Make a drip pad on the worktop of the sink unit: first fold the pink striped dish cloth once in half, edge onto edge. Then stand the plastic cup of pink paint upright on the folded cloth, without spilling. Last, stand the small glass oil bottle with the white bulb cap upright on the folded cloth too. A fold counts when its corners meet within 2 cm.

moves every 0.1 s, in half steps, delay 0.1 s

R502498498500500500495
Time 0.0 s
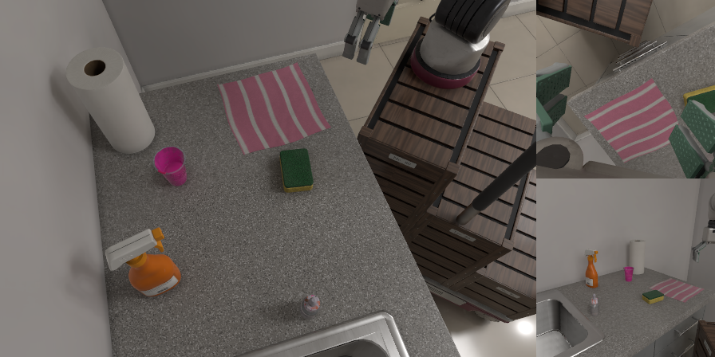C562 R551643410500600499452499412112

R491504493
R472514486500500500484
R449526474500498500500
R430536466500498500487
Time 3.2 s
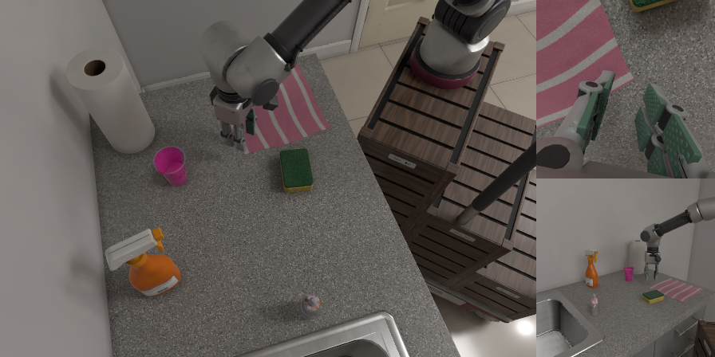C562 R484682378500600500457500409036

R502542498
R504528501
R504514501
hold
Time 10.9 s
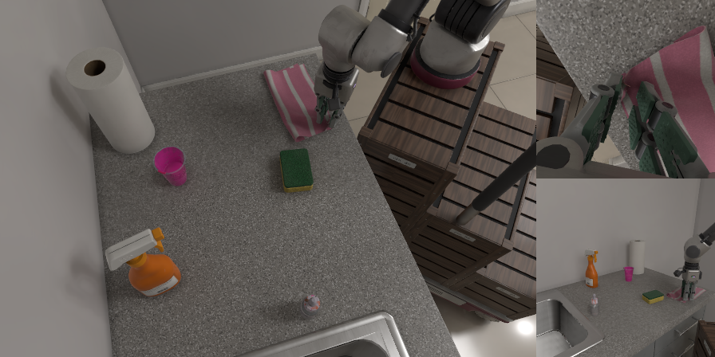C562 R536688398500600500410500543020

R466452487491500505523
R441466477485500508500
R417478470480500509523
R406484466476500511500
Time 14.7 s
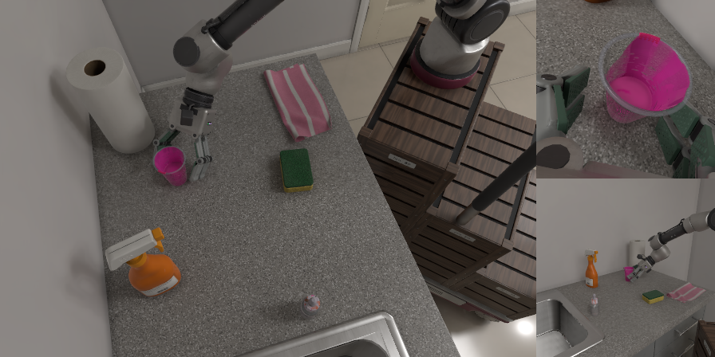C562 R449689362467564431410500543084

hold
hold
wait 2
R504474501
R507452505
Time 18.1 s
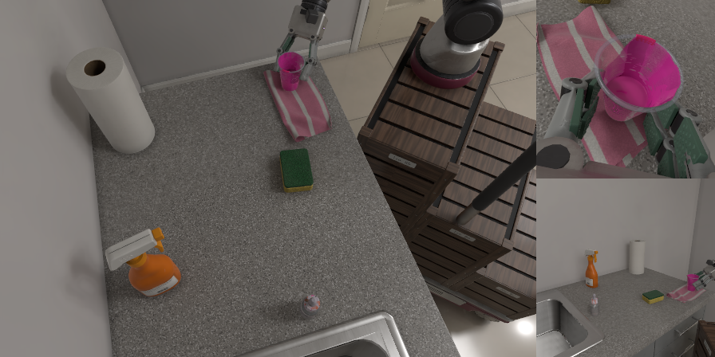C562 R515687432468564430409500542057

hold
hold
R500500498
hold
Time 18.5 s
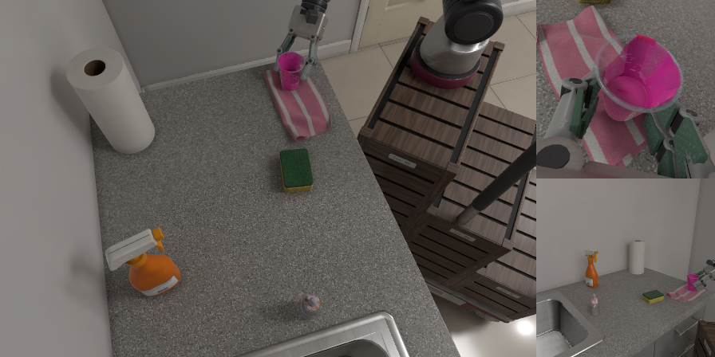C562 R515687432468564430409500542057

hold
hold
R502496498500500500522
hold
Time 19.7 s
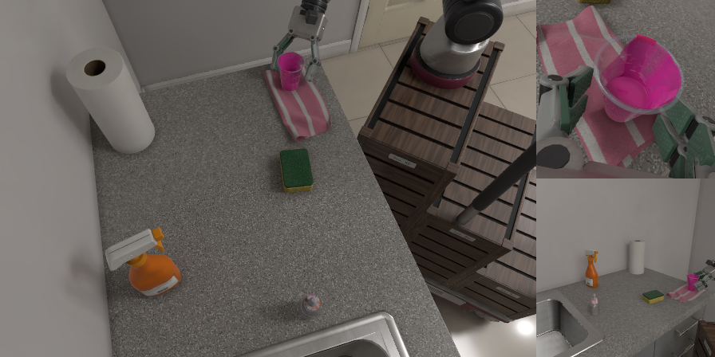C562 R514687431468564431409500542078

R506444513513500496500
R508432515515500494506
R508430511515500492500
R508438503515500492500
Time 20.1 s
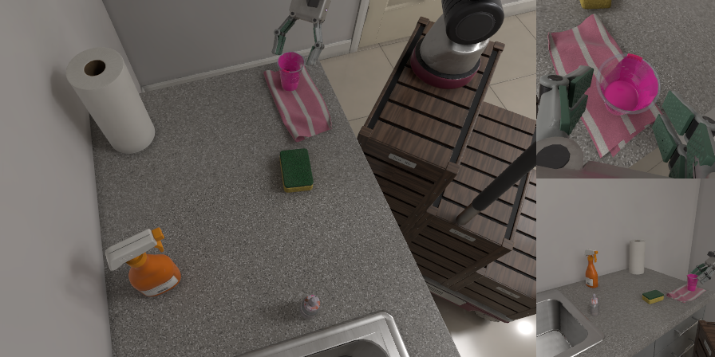C562 R516675435470572437409500542079

R507454483513498496500
R505472466510498497500
R502486460507498497500
R503492464504498499500
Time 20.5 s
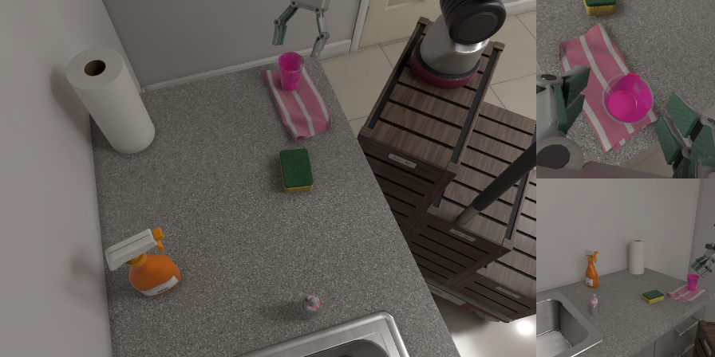C562 R517667430474578443409500541084

R503496480502498500500
hold
hold
R503496478502498498497
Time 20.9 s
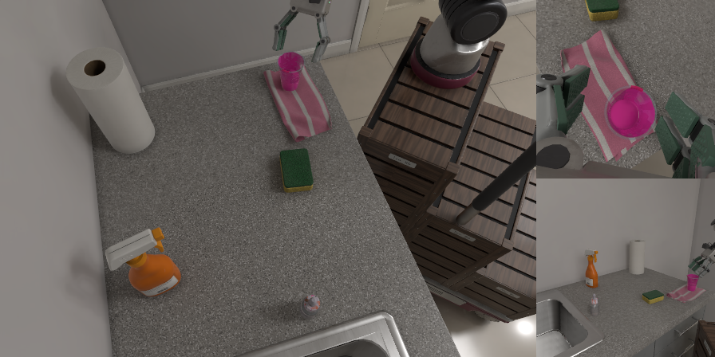C562 R517667427475579444408499540085

R503496452505494497496
R503496426507492497500
R503496408508490497500
R505494398508488497500
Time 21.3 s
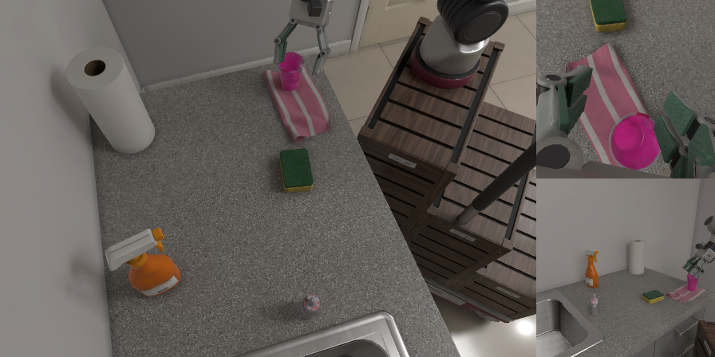C562 R517667415480582446407500536081

R503492395508488497496
R503492393508488497500
R505494394508488499500
R505494396510488499500
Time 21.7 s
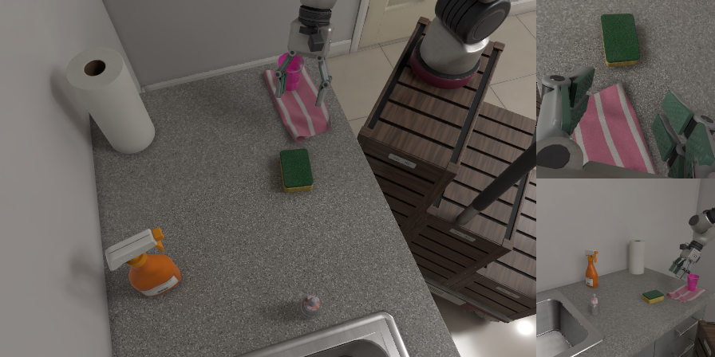C562 R518666392486586451404500527077

R505494396510490497497
R503494395508490497500
R503494395508488499500
R505494396508488499500
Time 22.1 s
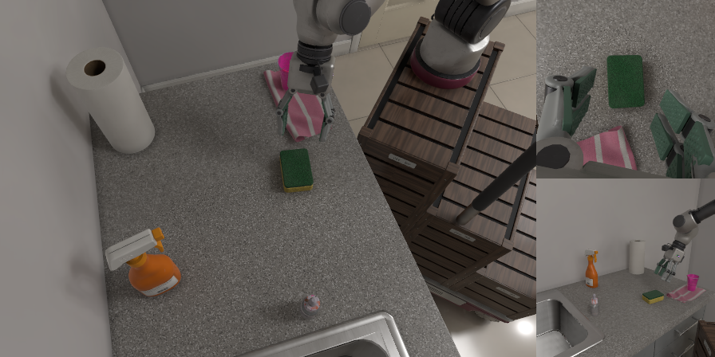C562 R518665369492590457402500519073

R505494396508488499496
R503494395508488499500
R503494395508488499500
R505494396510488499500
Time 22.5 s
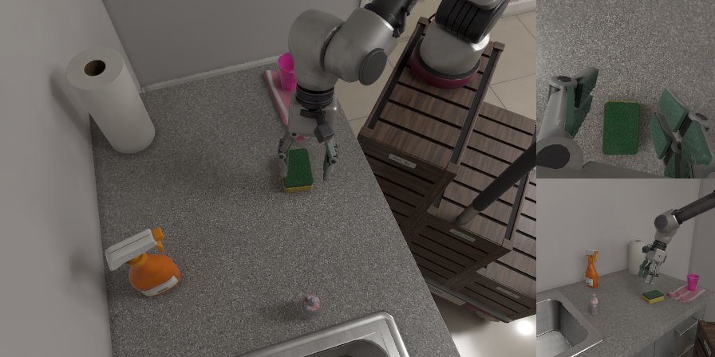C562 R519664345497593464401500510069

R505494396510488499497
R505494396508490499500
R505494398508490501500
R505494398508488501500
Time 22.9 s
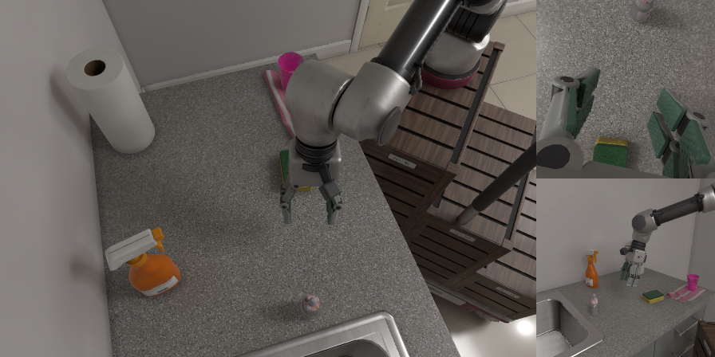C562 R519664322500596472400501502066

R505494398508488501496
R502494399508488501500
R504494404508490501500
R503496426506492501500
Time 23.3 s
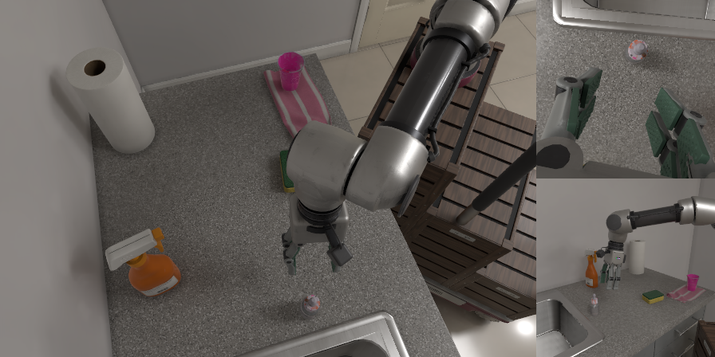C562 R520663300502598480400500492062

R503498450504494501500
R501496476
hold
hold
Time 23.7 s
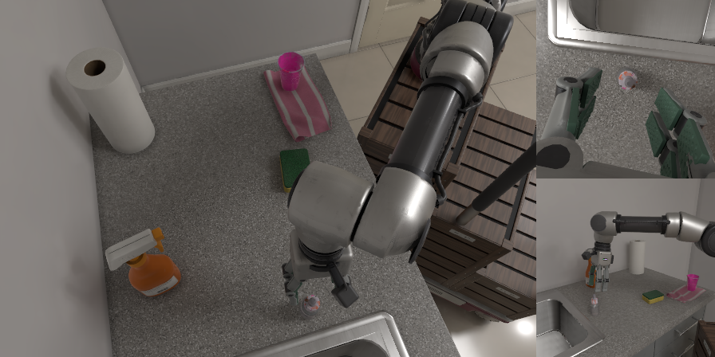C562 R520663290502598483401500489063

hold
hold
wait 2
R504496503
hold
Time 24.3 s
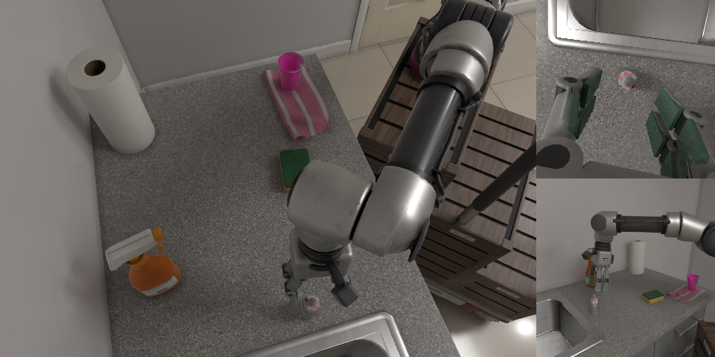C562 R520663290502598482401500489062

hold
hold
R502518498
R501542494
R501560490
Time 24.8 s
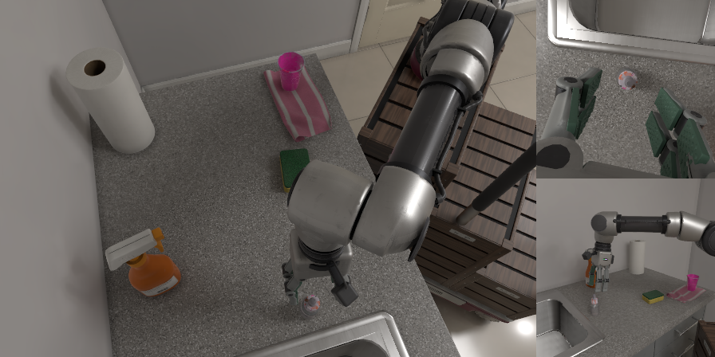C562 R520663290502598482401500489062

R504568488
R504570486
R504570488
R503556490
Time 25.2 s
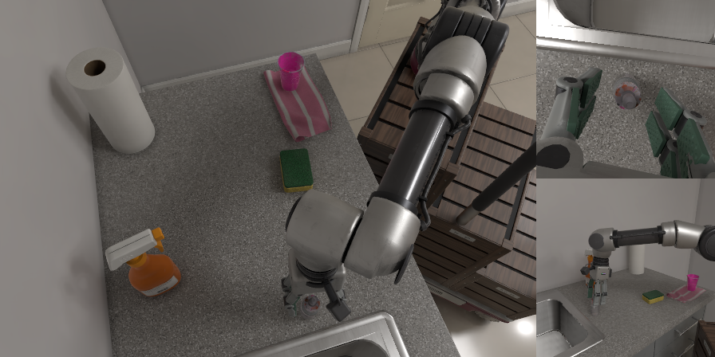C562 R520679287502598483401500489062

R505542495
R503520496500500502500
R502504500
hold
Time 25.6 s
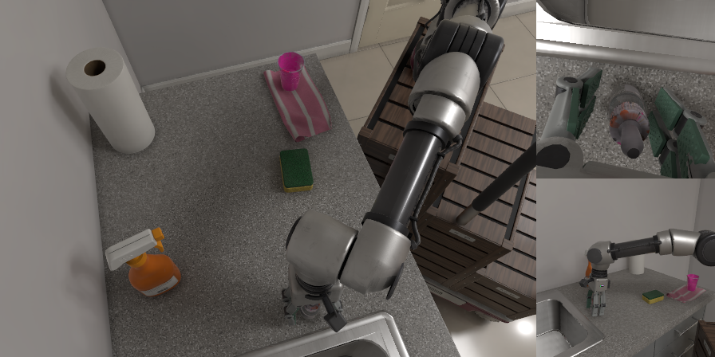C562 R520690286502598483401500489062

R504496503500500500467
hold
R502496500
hold
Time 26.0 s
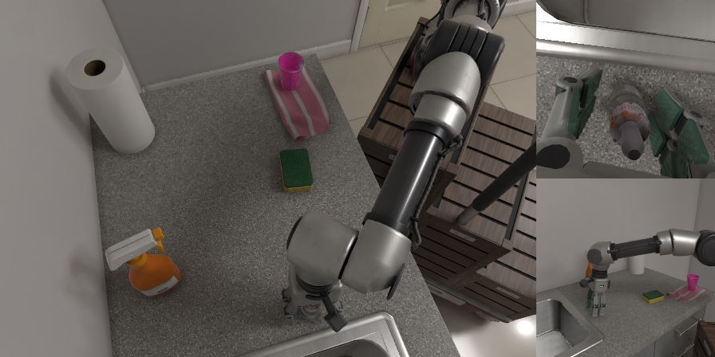C562 R520690286502598483401500489062

hold
hold
hold
R504496501500500500494
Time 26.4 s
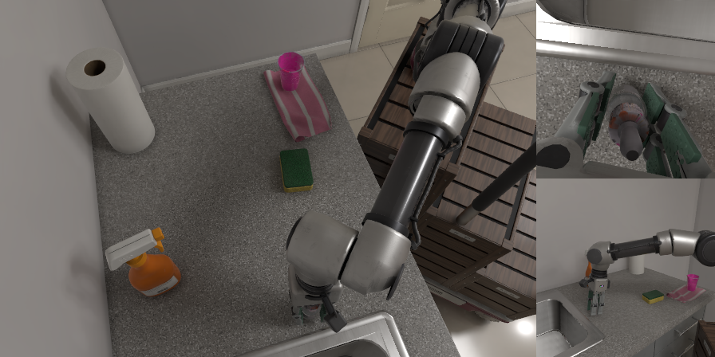C562 R520690286502598483401500489034

hold
hold
R502496502
hold
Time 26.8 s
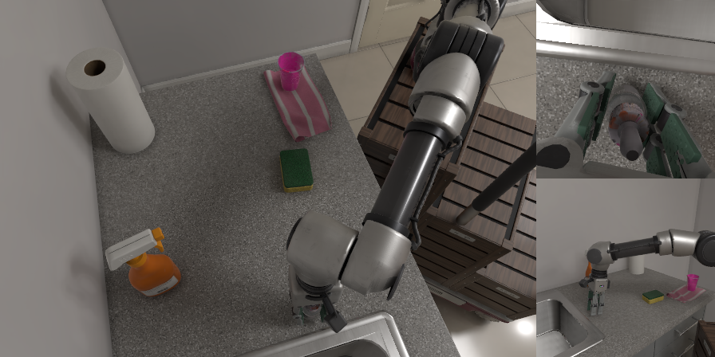C562 R520690286502598483401500489034

hold
hold
R504476503
R503454507
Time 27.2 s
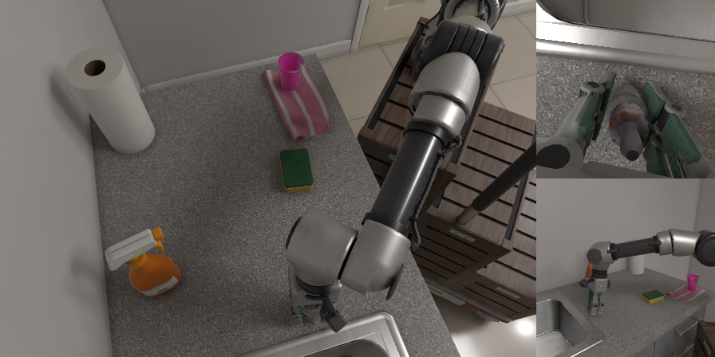C562 R520690286502598483401500489034

R504432517500498500500
R503426533500496500500
R504436557500496500500
R505456578502496500500
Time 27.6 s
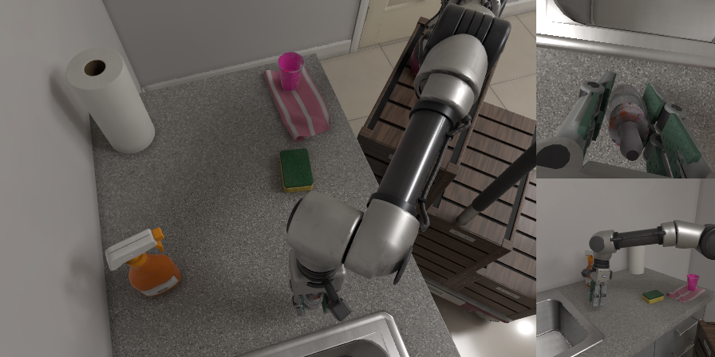C562 R520677290502598482401500488034

R505474592502494500500
R504488598500494500500
R506494600500494500500
R506496602502494500500
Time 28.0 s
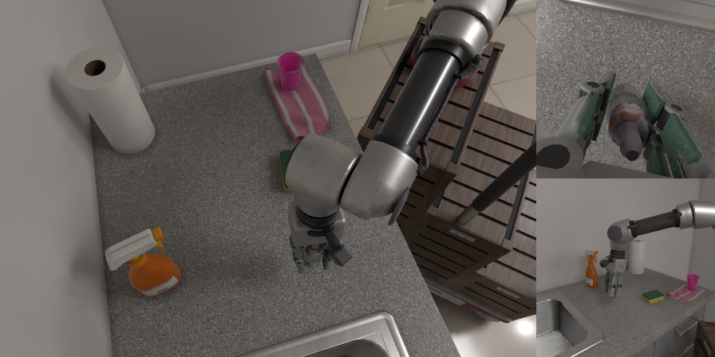C562 R520672308503598482401500484034

R506496600502492500500
R506494600502492500500
R506494600502494500500
R504494602502494500500
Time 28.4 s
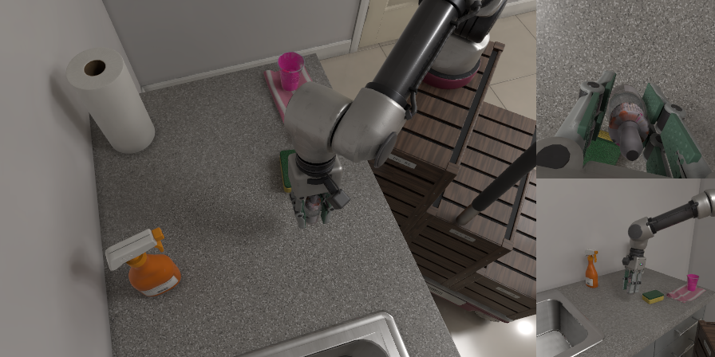C562 R521672330503598482402499478034

R504496600502494500500
R506496600502494498500
R506496600502494498500
R504494600502494500500
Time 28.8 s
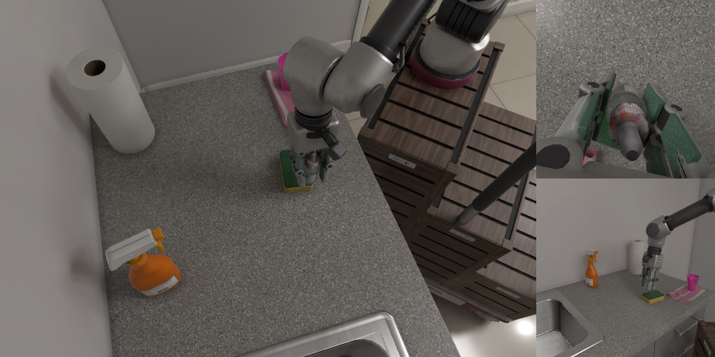C562 R521672352504598483403500474034

R504494600502494500500
R504494600502494500500
R504496600502494500500
R504496600502494500500
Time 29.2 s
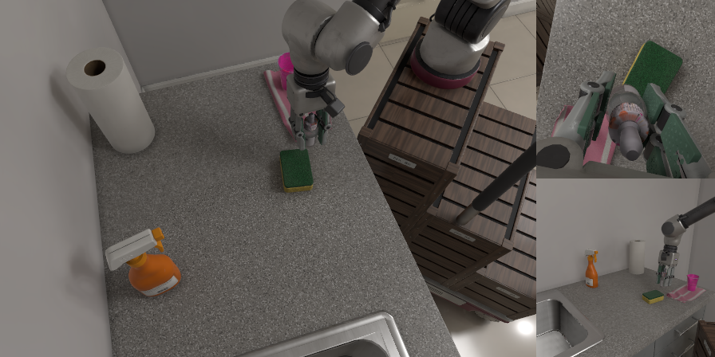C562 R522672374505598483405499470034

R504496600502494500500
R505500594502494500500
R503518575502494498500
R501540553
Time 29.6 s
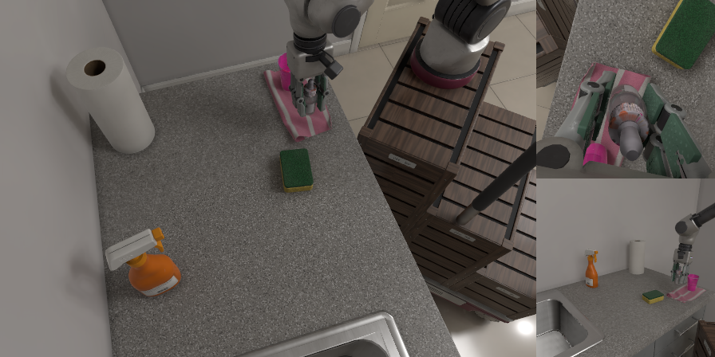C562 R522672394505598483406499466034

R500558528502498500500
R502564512
R501550504
R502532502
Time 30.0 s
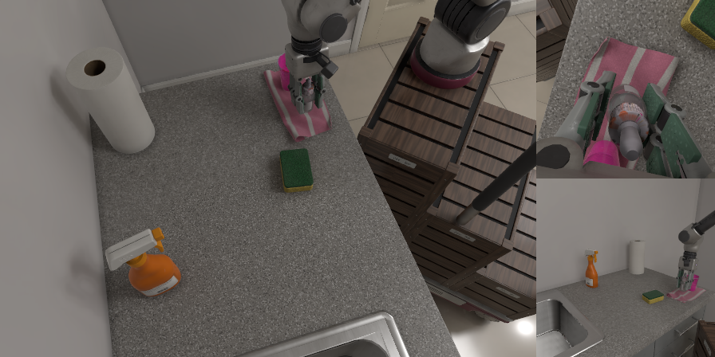C562 R522684404506599484407500464034

R502514500
R502502500
hold
hold
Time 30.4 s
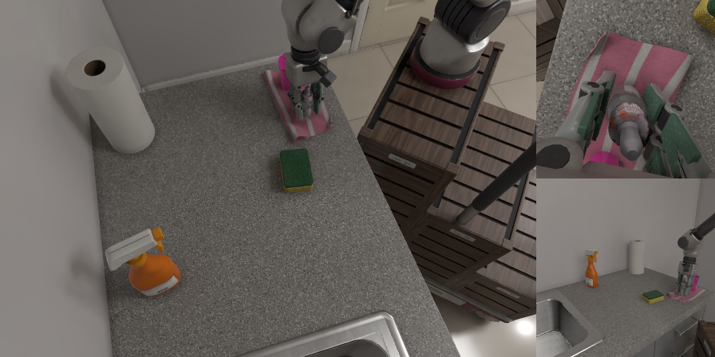C562 R522689404506599484407500464034

hold
hold
R502496498
hold
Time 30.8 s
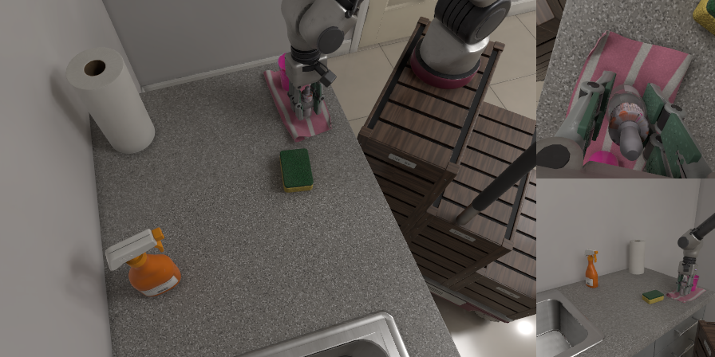C562 R522689404506599484407500464034

hold
hold
R502498500
R502500500500500500516
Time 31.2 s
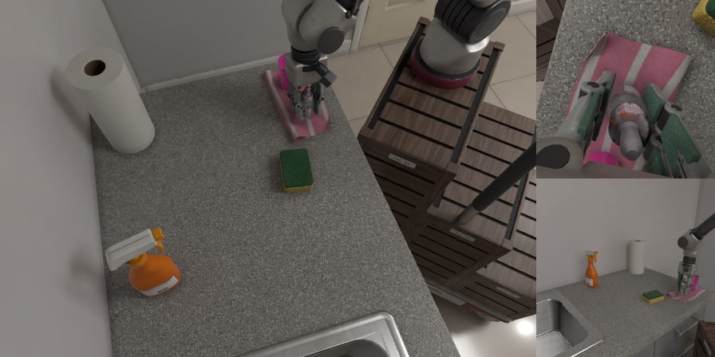C562 R522689404506599484407500464034

hold
hold
hold
hold
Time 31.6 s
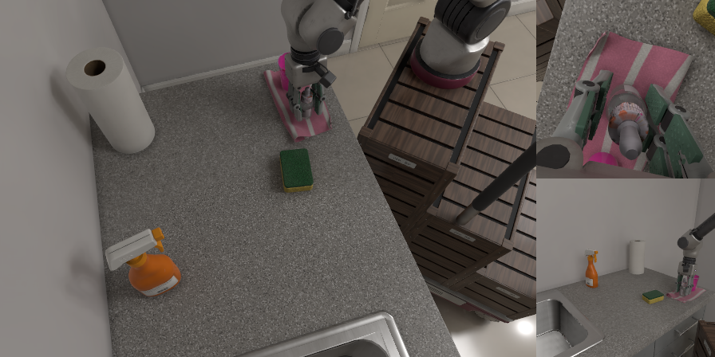C562 R522689404506599484407500464048

hold
hold
hold
R502480502
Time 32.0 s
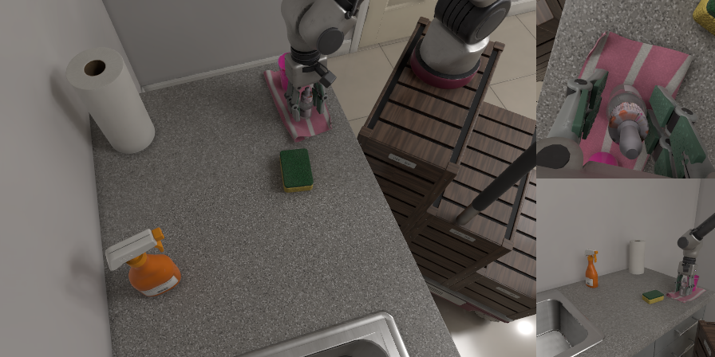C562 R522689404506599484407500464050

R499460506500500500506
R499440510
R498426512500500500510
R498414514
